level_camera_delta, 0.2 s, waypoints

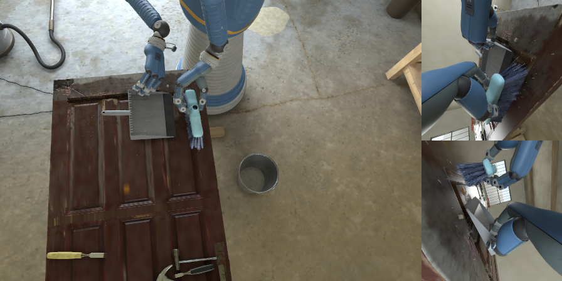R -258 1286 705, -57 63 -52, 34 -40 -85, 0, tips 26 61 197, 36 84 198, 7 87 199, -22 81 193. L -3 1230 597, 14 67 -73, 99 -7 12, 40, tips 26 -42 198, 37 -108 200, 7 -109 200, -22 -103 194. Camera 2160, 6 94 33, 100 -6 0

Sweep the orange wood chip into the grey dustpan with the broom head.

R502506499500500504500t504526491i499483492m501485492r500498499 L501509503500503489485t502467490i499520495m501512496r500500500
